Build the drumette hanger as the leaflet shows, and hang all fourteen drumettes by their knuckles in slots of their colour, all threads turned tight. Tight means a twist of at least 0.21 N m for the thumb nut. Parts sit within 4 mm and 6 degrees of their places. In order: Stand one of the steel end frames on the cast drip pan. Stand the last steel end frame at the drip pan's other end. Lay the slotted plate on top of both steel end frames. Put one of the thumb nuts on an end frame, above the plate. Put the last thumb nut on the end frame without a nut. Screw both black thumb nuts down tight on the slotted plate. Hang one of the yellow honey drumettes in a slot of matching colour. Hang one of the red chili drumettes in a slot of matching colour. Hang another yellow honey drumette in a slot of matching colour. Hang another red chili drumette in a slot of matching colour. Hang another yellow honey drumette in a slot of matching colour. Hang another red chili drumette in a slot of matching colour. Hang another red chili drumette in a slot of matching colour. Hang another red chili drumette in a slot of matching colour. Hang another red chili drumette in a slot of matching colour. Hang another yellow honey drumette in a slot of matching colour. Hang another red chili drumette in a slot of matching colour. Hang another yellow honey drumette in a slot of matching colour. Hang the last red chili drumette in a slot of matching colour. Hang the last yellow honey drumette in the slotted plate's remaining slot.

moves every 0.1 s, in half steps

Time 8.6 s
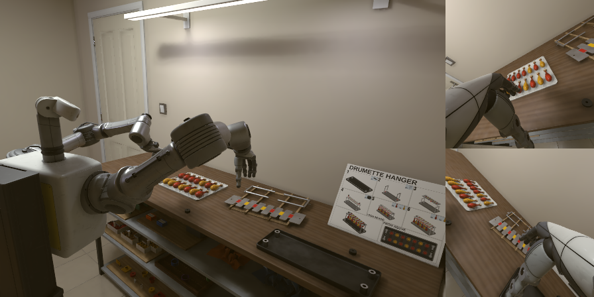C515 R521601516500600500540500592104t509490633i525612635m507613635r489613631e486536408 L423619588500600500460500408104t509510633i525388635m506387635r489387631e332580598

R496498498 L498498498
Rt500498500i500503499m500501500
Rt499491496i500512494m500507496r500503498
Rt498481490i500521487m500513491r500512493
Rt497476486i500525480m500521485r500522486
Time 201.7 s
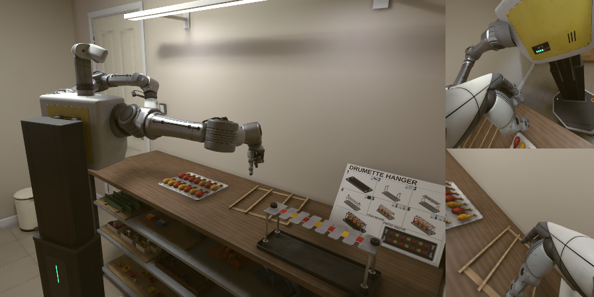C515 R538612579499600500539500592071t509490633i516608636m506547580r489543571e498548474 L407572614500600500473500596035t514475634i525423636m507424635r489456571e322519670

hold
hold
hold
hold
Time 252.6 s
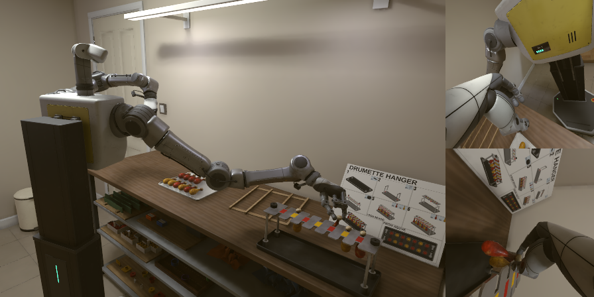C515 R607624486505562421600500507006t516536635i517568635m507548571r489545563e496604533 L407572614500600500473500596035t514475634i525423636m507424635r489456571e322519670

R496494498
R494494501m500500502r500500501
hold
hold
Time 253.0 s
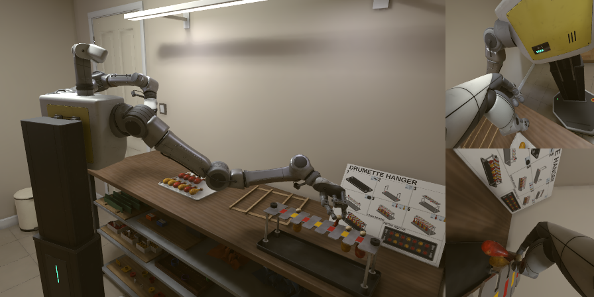C515 R607624487505562421600500507006t516536635i517568635m507548573r489545565e495605533 L407571614500600500473500596035t514475634i525423636m507424635r489456571e322519670

hold
R493498487
R486498477
R479500472
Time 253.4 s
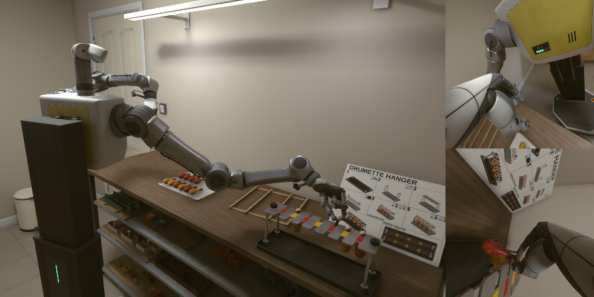C515 R606624484505562421600500507006t516536635i517568635m507548573r489545565e495606532 L407572614500600500473500596035t514475634i525423636m507424635r489456571e322519670

R476498476
R478502480
R482504484t500504499i500496499
R489504491t500501500i500499500
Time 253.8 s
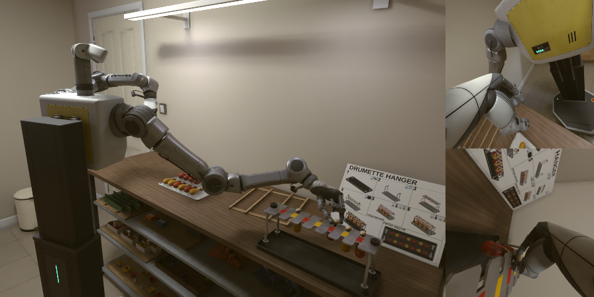C515 R602625480505562421600500507006t516536635i517568636m507548573r489545565e492609530 L407571614500600500473500596035t514475634i525423636m507424635r489456571e322519670

R494500497t500499500i500501500
hold
Rt500499500i500501500
Rt500499500
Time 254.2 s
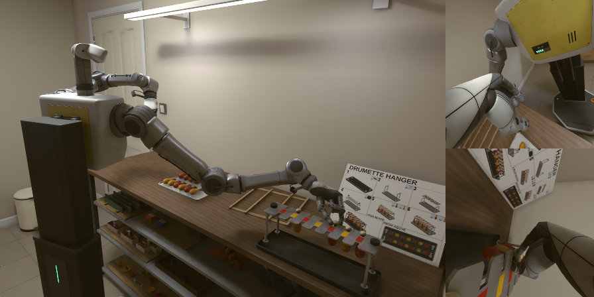C515 R602625480505562421600500507008t516534635i517570636m507548574r489545565e492609530 L407572614500600500473500596035t514475634i525423636m507424635r489456571e322519670

Rt500497500i500503500
Rt499494500i500505500m500500502r500499502
Ri499503500r500499504
Rm500500502r500499505
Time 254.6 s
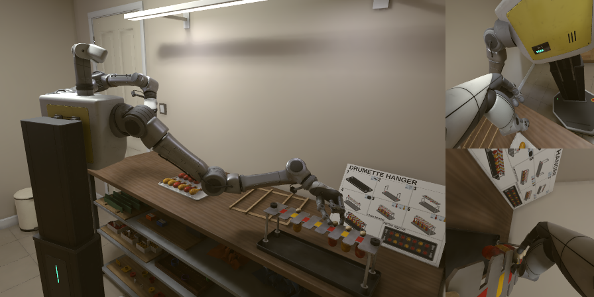C515 R602625480505562421600500507015t515529635i517574636m507548575r489544567e492609530 L407571614500600500473500596035t514475634i525423636m507424635r489456571e322519670

Rm500500502
Rm500500502r500500502
Rm500500502r500500501
Rm500500502
Rm500500502
Rm500500502
Rm500500502
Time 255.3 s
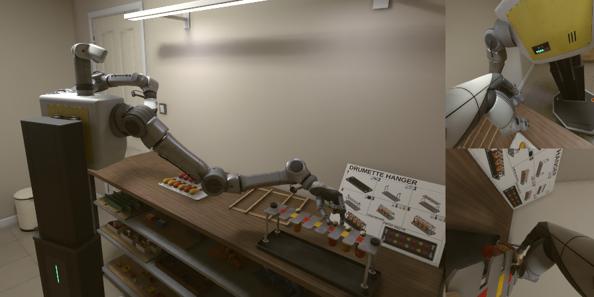C515 R602625480505562421600500507016t515528635i516574636m507547579r489544571e492609530 L407571614500600500473500596035t514475634i525423636m507424635r489456571e322519670

R496494500
R496476502500498498500
R495458509498496498500
R489458531492490497500
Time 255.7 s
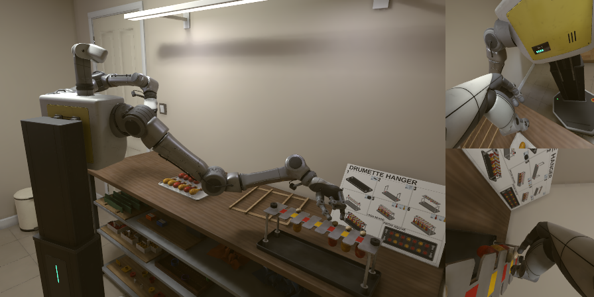C515 R602620481507560421600499509016t515528635i516574636m507547580r489544571e492609531 L407571614500600500473500596035t514475634i525423636m507424635r489456571e322519670

R481470556486480495500
R472480585479468492500
R465486604475460490500
R458492614475454490500
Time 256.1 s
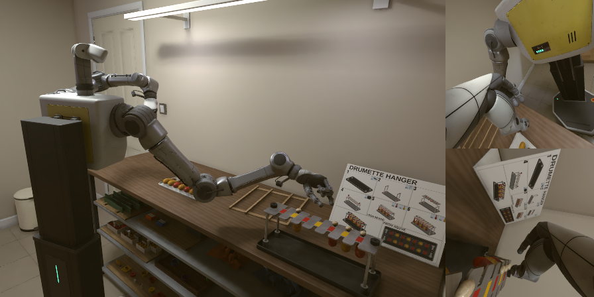C515 R597616500530547417594497533016t515528635i516574636m507547580r489544571e481620535 L407572614500600500473500596035t514475634i525423636m507424635r489456571e322519670

R455498617477448490500
R450504615481444492500
R446508613485442493500
R442514608491440495500
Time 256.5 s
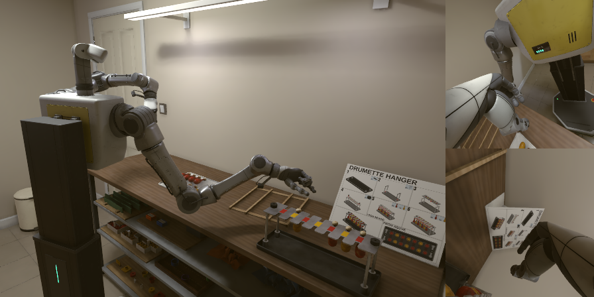C515 R589616525563534431574499567016t515528635i516574636m507547580r489544571e464632532 L407571614500600500473500596035t514475634i525423636m507424635r489456571e322519670

R439518602496436500500
R436524590503436506500
R433528580507436511500
R430532573512438519500
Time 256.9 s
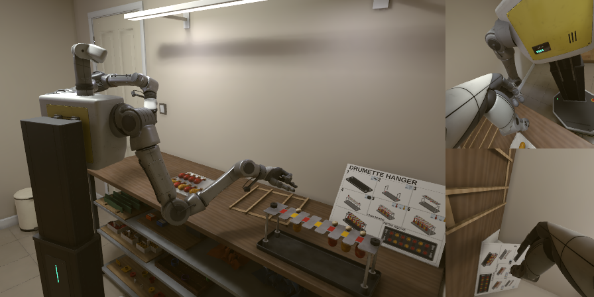C515 R578621543584537460544500590016t515528635i516574636m507547580r489544571e454636513 L407571614500600500473500596035t514475634i525423636m507424635r489456571e322519670

R428534569515440527500e499472384
R423536563515444533500
R419536562513446537500
R413536562510450541500
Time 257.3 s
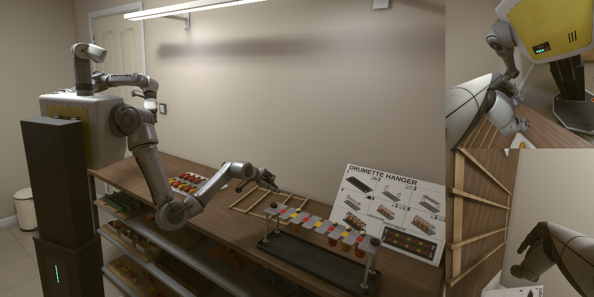C515 R561630561581559501502495600016t515528635i516574636m507547580r489544571e454629491 L407572614500600500473500596035t514475634i525423636m507424635r489456571e322519670

R410536565506452546500e540448438
R408534567502456548500e547454464
R406530569498458548500e553460485
R404526571494462549500e557468505
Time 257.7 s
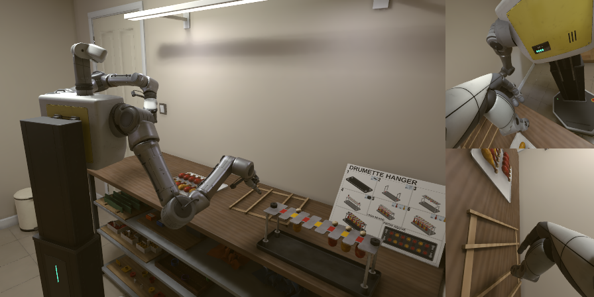C515 R541639576555581522474491596016t515528635i516574636m507547580r489544571e461621482 L407572614500600500473500596035t514475634i525423636m507424635r489456571e322519670

R404524573490466547500e558476523
R406520575486468543500e560482541
R407518577484470540500e557486555
R405516581481472538500e557488569
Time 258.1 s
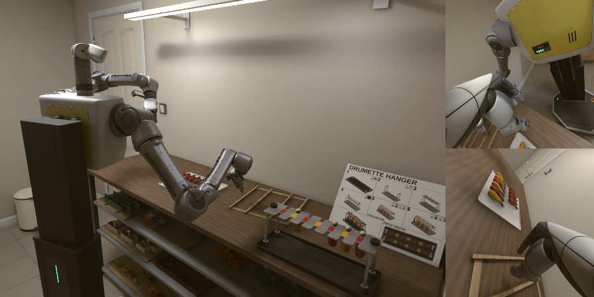C515 R521644592524594522457490590016t515528635i516574636m507547580r489544571e472617489 L407571614500600500473500596035t514475634i525423636m507424635r489456571e322519670

R405514583479472534500e554492581
R405514583475472532500e549496596
R405514583475474530500
R405514585475474528500
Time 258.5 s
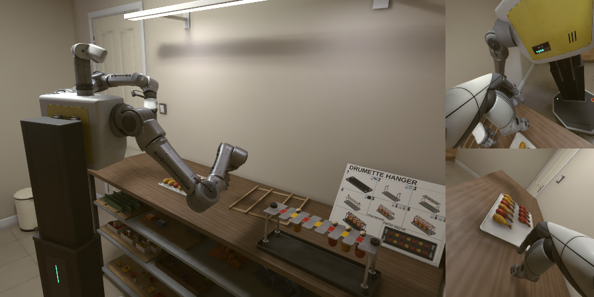C515 R501648610499600508442493581016t515528635i516574636m507547580r489544571e482617507 L407572614500600500473500596035t514475634i525423636m507424635r489456571e322519670

R406514587474474524500
R405514585472474523500
R409516583474476520500e500500633
R420518572477478516500e489502620
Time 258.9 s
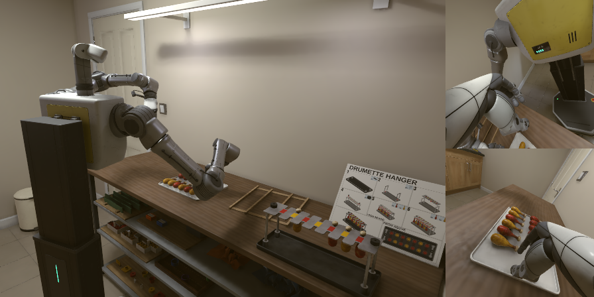C515 R482652627484598487429498570016t515528635i516574636m507547580r489544571e485616532 L407571614500600500473500596035t514475634i525423636m507424635r489456571e322519670

R431518559481482512500
R452520541487488507500
R470518525492494505500
R485512509
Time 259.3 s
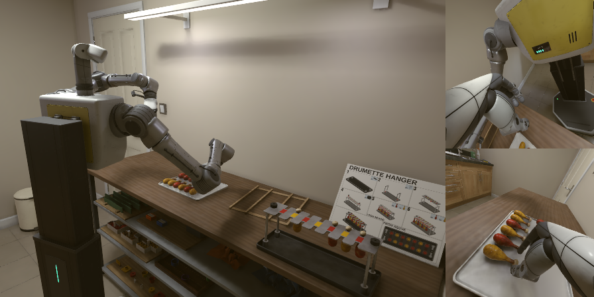C515 R473656634480595476424500564016t515528635i516574636m507547580r489544571e483616548 L407571614500600500473500596035t514475634i525423636m507424635r489456571e322519669

R494502501500500500500
hold
hold
R498514500
